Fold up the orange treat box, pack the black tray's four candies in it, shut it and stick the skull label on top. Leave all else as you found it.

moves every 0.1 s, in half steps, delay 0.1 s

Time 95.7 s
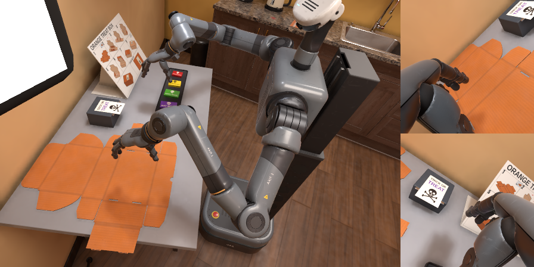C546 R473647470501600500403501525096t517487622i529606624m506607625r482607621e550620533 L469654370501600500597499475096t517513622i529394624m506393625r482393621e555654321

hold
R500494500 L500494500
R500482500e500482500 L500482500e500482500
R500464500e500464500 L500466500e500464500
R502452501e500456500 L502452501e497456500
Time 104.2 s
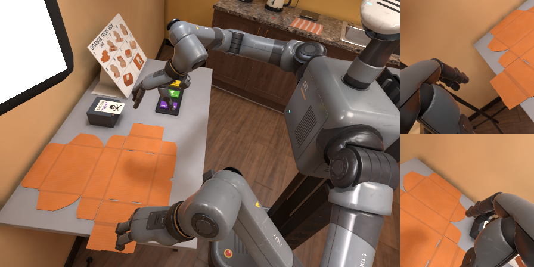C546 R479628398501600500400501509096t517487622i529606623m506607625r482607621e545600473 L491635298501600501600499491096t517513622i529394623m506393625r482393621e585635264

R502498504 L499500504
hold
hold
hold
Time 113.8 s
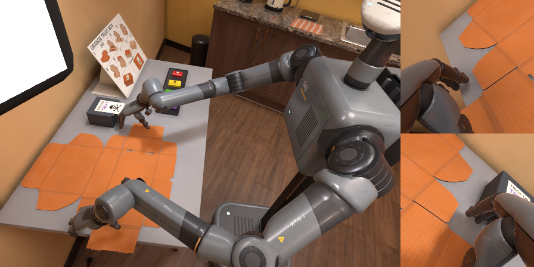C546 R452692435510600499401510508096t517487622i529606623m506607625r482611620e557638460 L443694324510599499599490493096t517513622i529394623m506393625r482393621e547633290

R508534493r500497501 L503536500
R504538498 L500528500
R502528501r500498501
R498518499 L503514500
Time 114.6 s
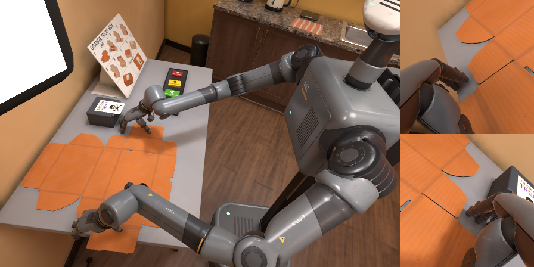C546 R453698434508600500401508507096t517487622i529606623m506607624r482607621e559640459 L444697324508600499599492493096t517513622i529394623m506391624r482393621e548635290

R525508504m500501501 L530508510
R542508505 L546508513m500504501
R558506507m500495502 L557506508m500506502
R567506509m500493502 L562506508m500507502
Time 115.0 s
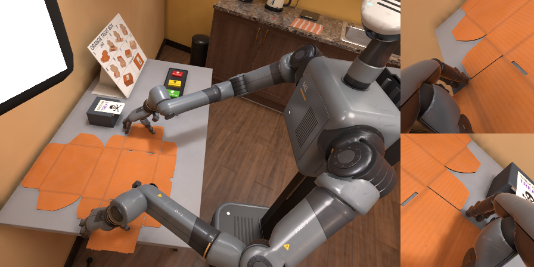C546 R461698434508600500401508507096t517487622i529607623m506612624r482607621e566643464 L453697326508600499599492493096t517513622i529393623m506389624r482393621e554637285

R565506510 L564506506m500507502
R564508509501502496500m500493501 L564506506m500507501
R564508509m500493501 L561506506499502494500m500508501
R565506510m500493501 L561506506
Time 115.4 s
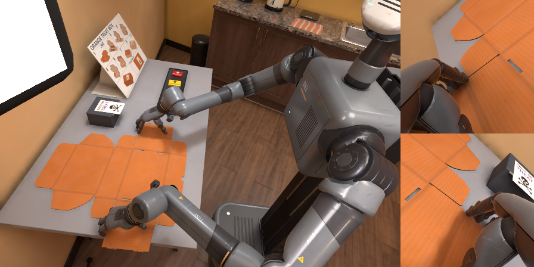C546 R474698436508600500401508508096t517487622i529606623m506609624r482607621e578647471 L466697328508600499599492492096t517513622i529394623m506392624r482393621e563639279

R565506510m500493501 L562506508
R564506509499502494500 L562506508m500506501
R565506510m500494501 L562506508
R558506507 L554506506
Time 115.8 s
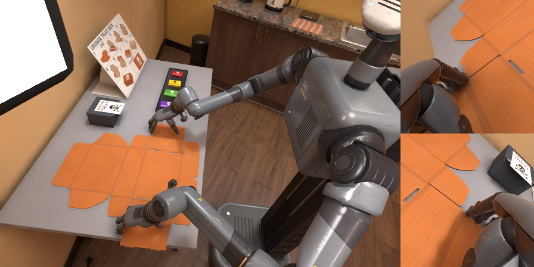C546 R488698438508600499401508508096t517487622i529606623m506606624r482607621e590648476 L479697330509600499599491492096t517513622i529394623m506394624r482393621e572641274

R546506505 L542506505500502497500m500504501
R529506505 L528506504m500503501
Lm500502501
Rm500497501 L504506501m500501501
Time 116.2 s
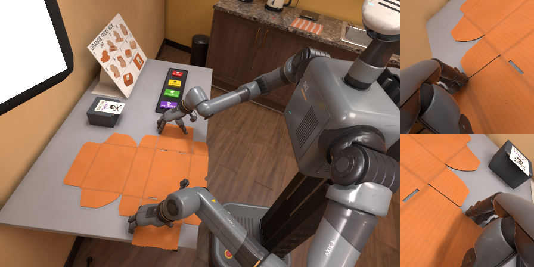C546 R494698438509600499401509508096t517487622i529606623m506606624r482607621e595648478 L485697330508600499599492491096t517513622i529394623m506395625r482393621e576641272

L503506500
Lm500501501
R504500501t500505501i499495501m500493500r501494500 L503498500t500495502i499505502m500506500r501506500
R504488501t500511502i499489501m500488500r501488500 L501484498t500489502i499511502m500511500r501511500
R504472495t500511502i499489501m500488500r501488500 L497466500501496496500i499511501r501512500
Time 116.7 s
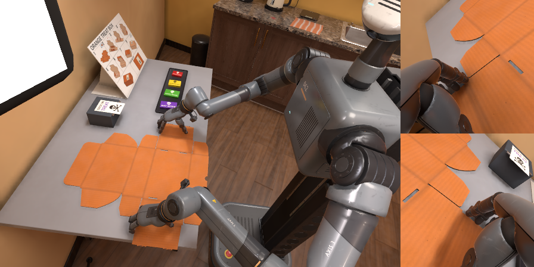C546 R495697438510600500401510508096t517490623i529603624m506602625r482603621e595648478 L485697330509600499599491491096t517511623i529396624m506397625r482396621e576640272

R508456483500502500500t500513501i499488500m500488500r501488500 L495448504505490496500t500490501i499511500m500511500r501512500
R515458464t500512500i499489500m500494500r501489500 L494450505512482494500t500489500i499509500m500511500r501512500
R523472444500502500500i500495500m500495500r500495500 L489466507517472491500t500490500i499509500m500504500r500505500
R529488429500504497500t500503500i500495500m500496500r500495500 L485480509523464487500t500496500i500503500m500505500r500505500
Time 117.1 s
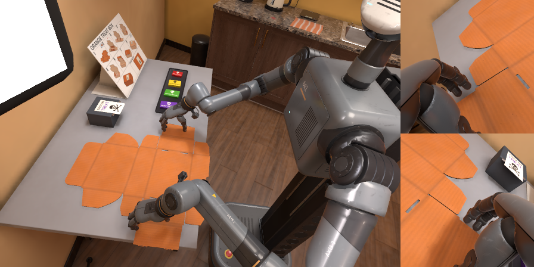C546 R497689433510600499401510510067t517505624i527588625m506589625r484588621e594649476 L484687331513599507599487501069t517497624i527411625m506412625r484412621e574640273

R533496422500504497500t500502500i500498500m500499500r500498500 L483486509524460486500t500497500i500502500
R534498420500504500500t500512500i499492500m500496500 L483490509524460488500t500498500m500502500
R535498419500504500500t500502500i500499500m500499500e488518466 L484492511524460488500t500485499i500507500m500504499e491514521
R535498419501504498500t500511499i500493499m500495499 L487492510525458487500t500499500i500501500m500501500
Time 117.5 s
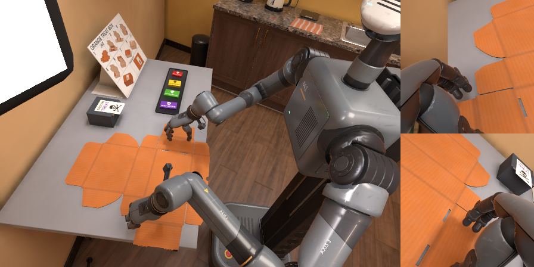C546 R504688415510599499401510513055t517512624i527583625m506586625r484586621e592654469 L481684335517594529593475527061t517492624i527414625m506414625r484415621e572644278

R534500420501504498500t500495500i500503500m500499500 L485490509525458487500t500492499i500505499m500503499
R534500420499504502500m500501500 L484492511525460487500t500506500i500498500m500499500
R533500427499506504500m500502500 L486492512524460488500
R538502441504508511500m500501500 L485494516523460487500i500497500
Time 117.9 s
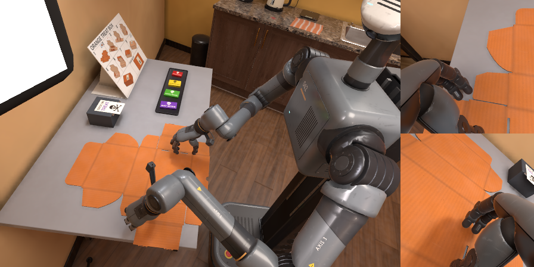C546 R512688397509600499402509516057t517510624i527584625m506585624r484586621e591658459 L477682338513584552577458548054t517487624i527417625m506416624r484415621e571648284

R540502458507510521500 L481498521522462482500
R540502471508512529500 L474502530523464477500
R540504481509512535500e526504500 L466508544522468472500
R542506485512514537500e522504502 L460512552522470469500
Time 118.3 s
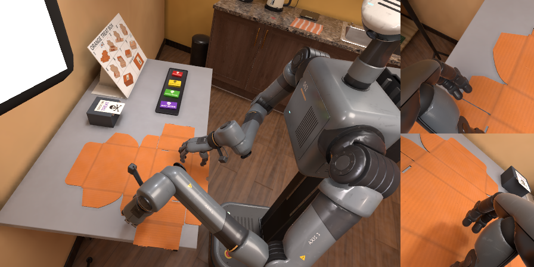C546 R520688389491600505404490525060t517509624i527585625m506585624r484586621e595660456 L472681344508572569553438558059t517491624i527415625m506415624r484415621e564650294

R543508487512514537500 L460514555520472467500
R542508485511514539500 L460514555521474466500
R538510487510514536500 L461514553520474467500
R530518488510512530500 L466518547516476472500
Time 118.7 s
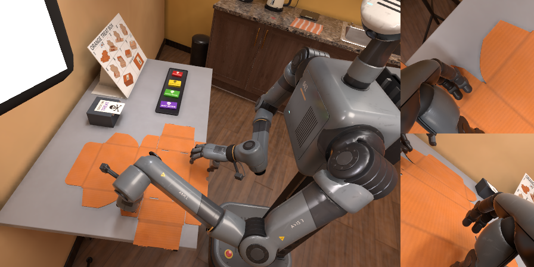C546 R528688386464592515414461532060t517509624i527585625m506585624r484585621e600662453 L463684357509557582522419554059t517491624i527415625m506415624r484415621e551646308

R519530492506508522500 L476522537512482479500
R508540496503504512500 L486524522507490488500
R497546500 L494528508504496495500
R494540501e492500497 L499526502
